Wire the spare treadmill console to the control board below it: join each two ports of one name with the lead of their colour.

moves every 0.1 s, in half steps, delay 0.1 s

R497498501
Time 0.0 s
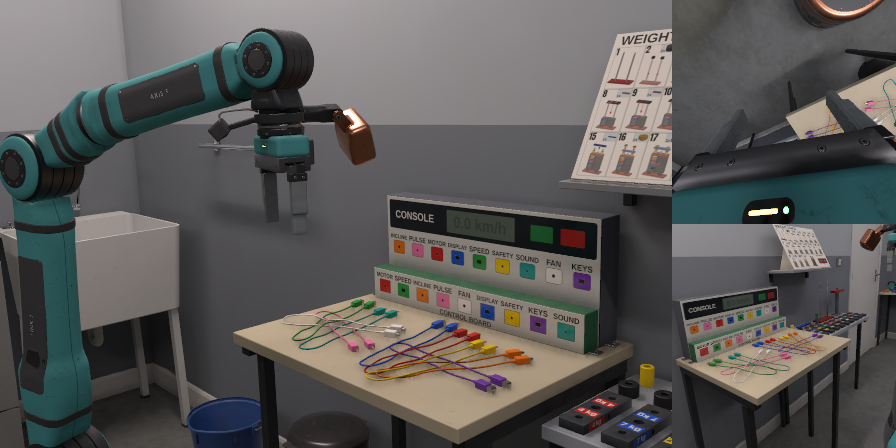C510 R476544502500600500460500592110

E497497
E491492
E488490
hold
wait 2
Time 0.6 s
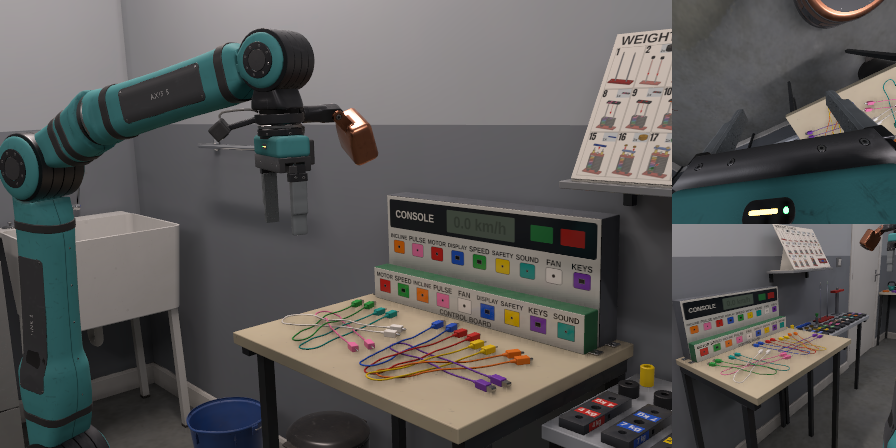C510 R476544502500600500460500592110

hold
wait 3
E498504
E489524
E476555
E460589
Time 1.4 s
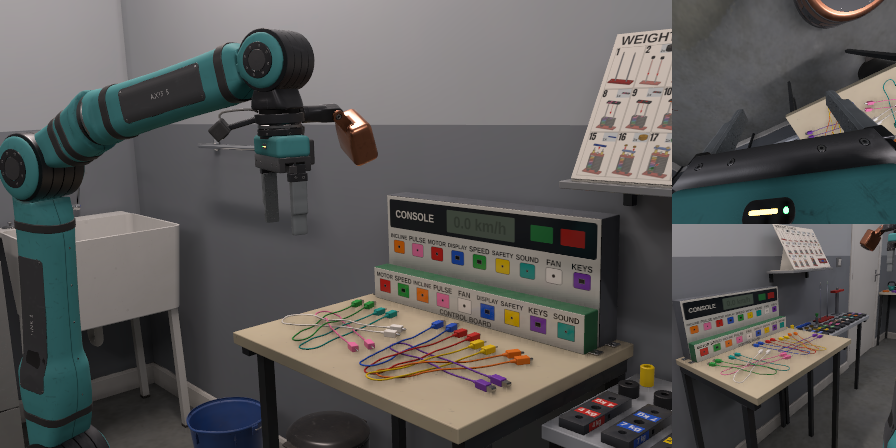C510 R476544502500600500460500592110

E448617
E441633
E441634
E447620
E459592
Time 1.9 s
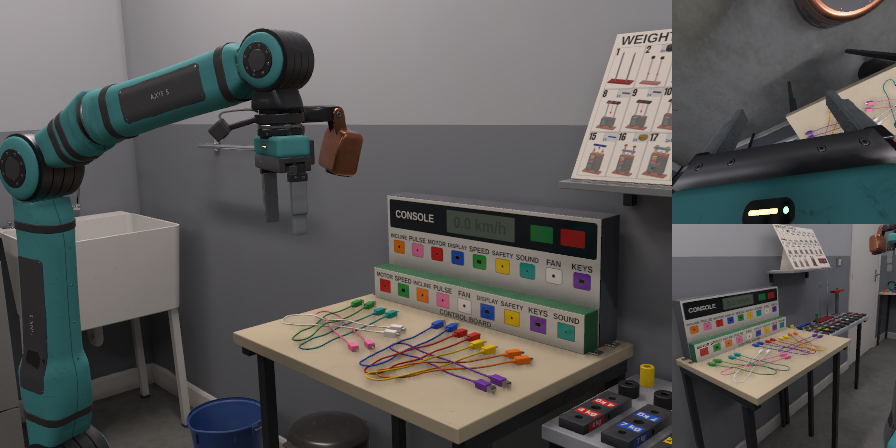C510 R476544502500600500460500592110

E475556
hold
hold
hold
hold
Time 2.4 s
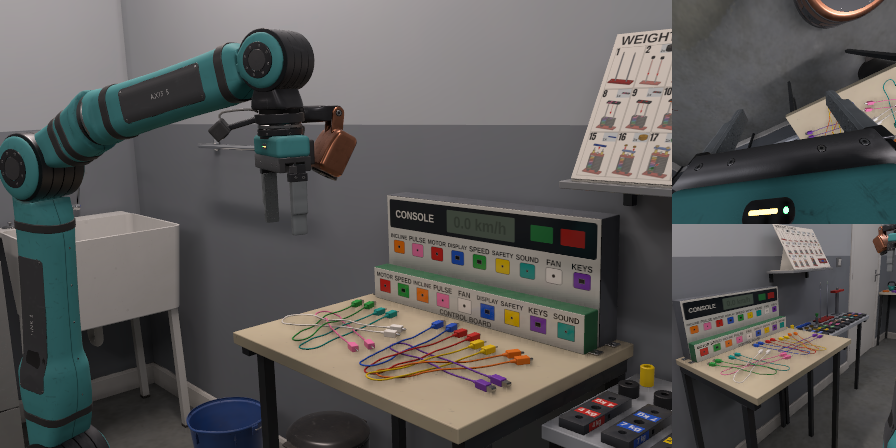C510 R476544502500600500460500592110

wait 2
R497500512500500500460
R500506524500500500460
R505518550501500498460
R509530574502498496460
R515540600502496494460
R520548620503494493467
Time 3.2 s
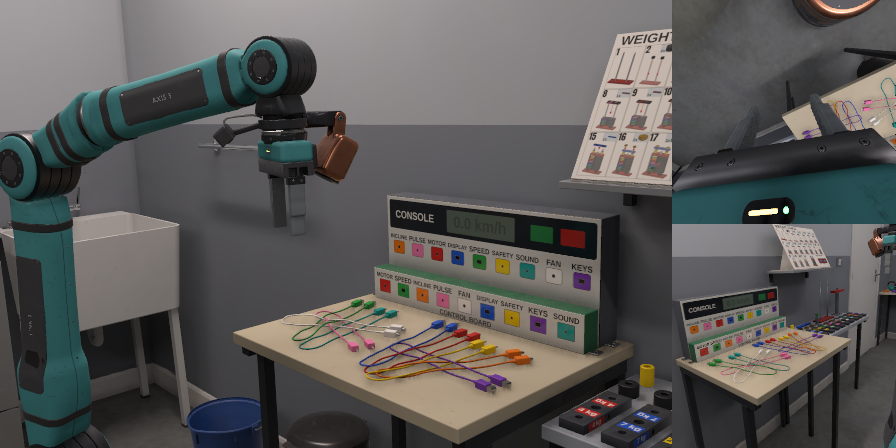C510 R477547509500600500460500592060

R521552630505492489500
R523554633507490485500
R523554635509488482500
R524554634511486481500
R523554635513486480500
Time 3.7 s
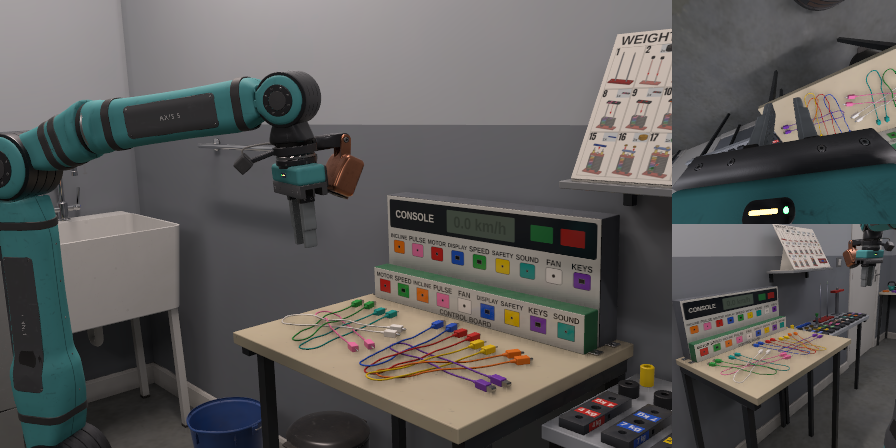C510 R482558535508600503454500589027

R525554636513484480500
R523554637514484480500
R523552637514484480500
R525554636514484481500
R525552636515484481500
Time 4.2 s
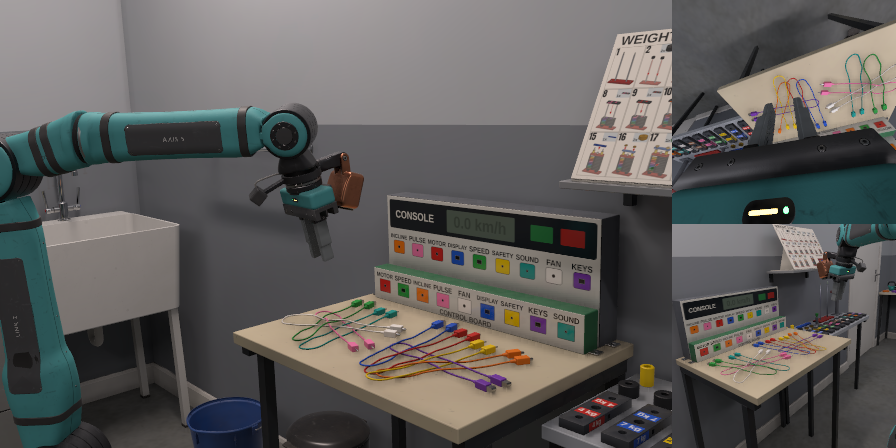C510 R488570563520597513445500583027

R525552636514484480500
R524552637515486479500
R524552637517486481500
R524552637518484481500
R524552637517484483500
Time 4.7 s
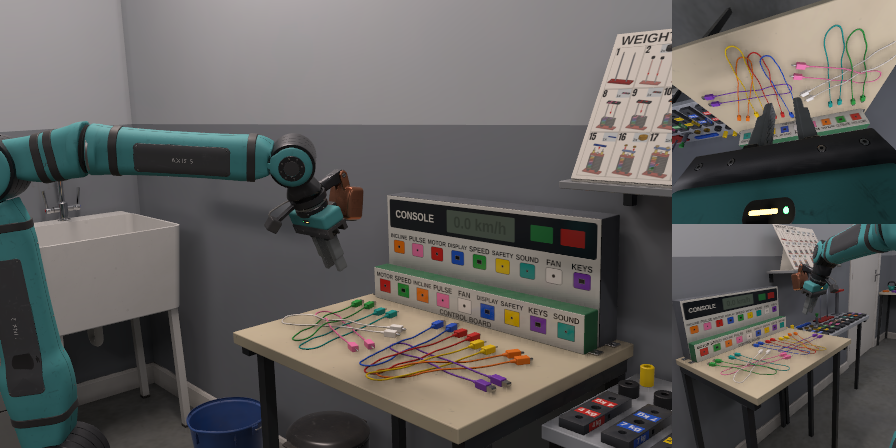C510 R493582592531592525436500577027

R524552637517484483500
R522552636518484484500
R522552637518484484500
R523552636517484483500
R522552636517484483500
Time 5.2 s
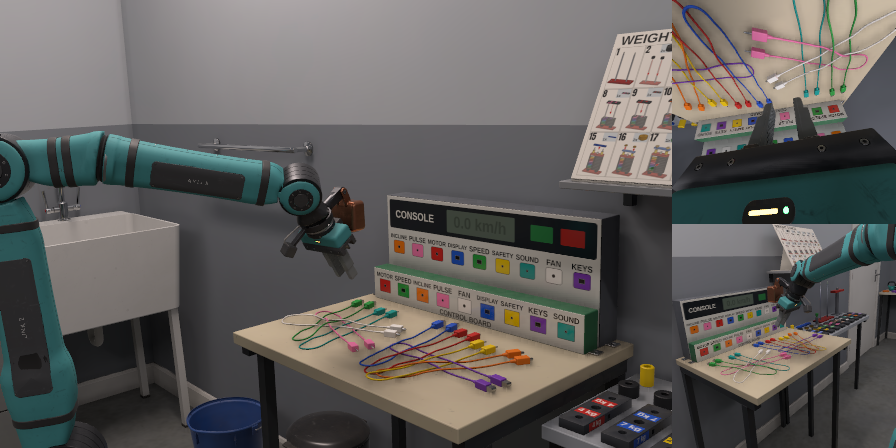C510 R499593621537584539428500569027

R523552636519484485500
R523552636519484486500
R524552636520486486500
R521552636517488486500
R522552634514490489500
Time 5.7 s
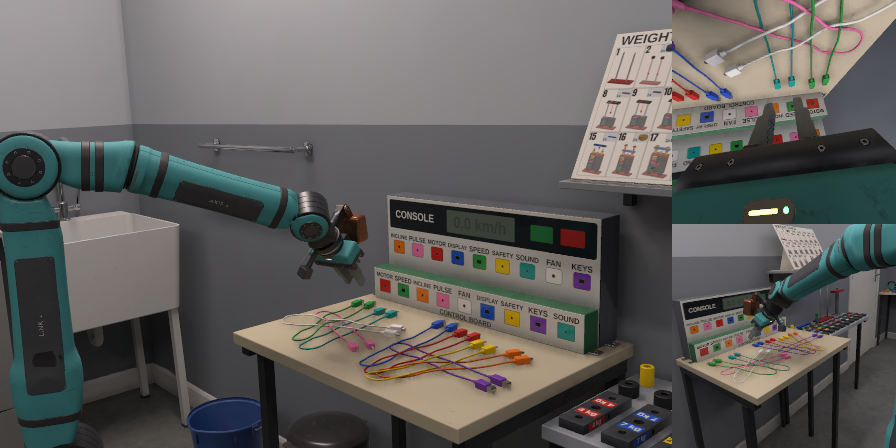C510 R504605649541574553420500561027

R520552632511492492500
R520548621508494494500
R517542605
R513530579503496498500
R509520552
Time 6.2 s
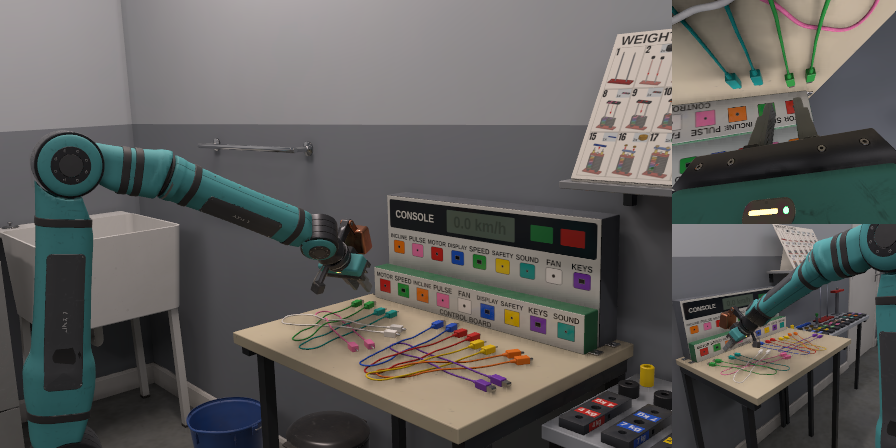C510 R508616676541568561417500556027

R505508528
R502500511502500499500
hold
hold
hold
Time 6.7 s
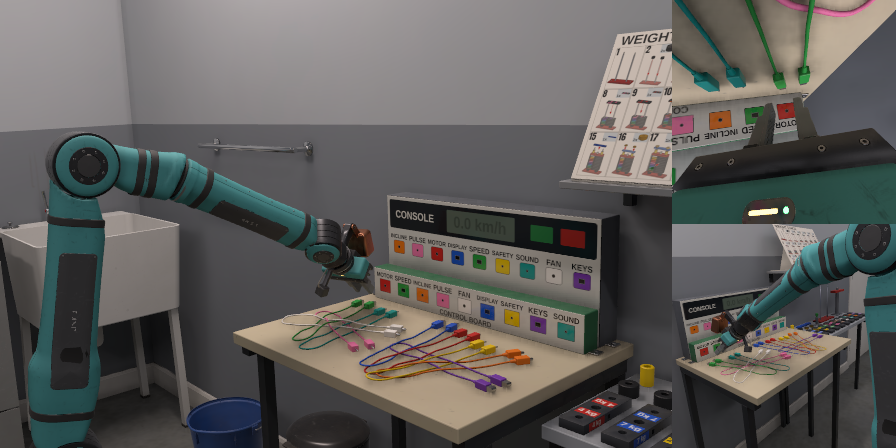C510 R509619683541567562417500555027

hold
hold
R499496498
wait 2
R501504502
R506512508
R510528515
R510540519
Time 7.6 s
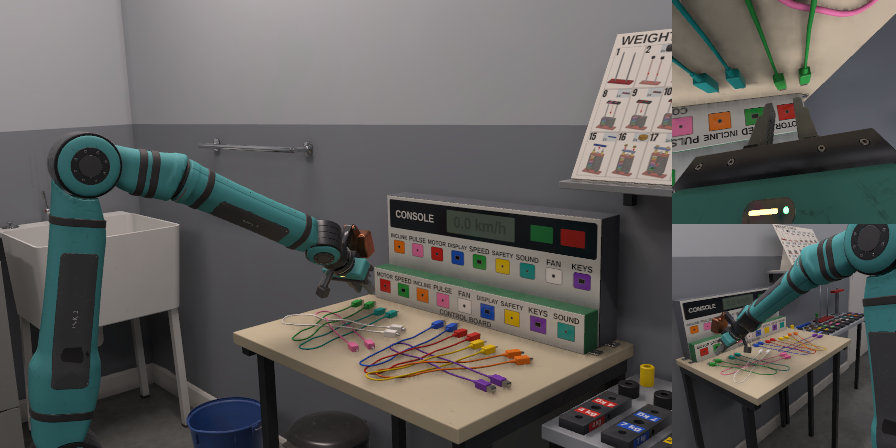C510 R510620684541567562417500555027

R508544516
R504538509
R502526503
R500516500
hold
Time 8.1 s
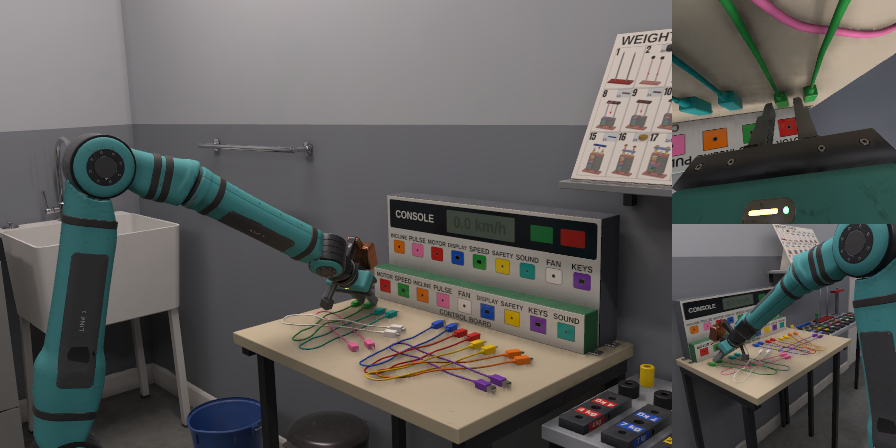C510 R512628686541567562417500555027

hold
hold
R499498498500500500473
hold
hold
hold
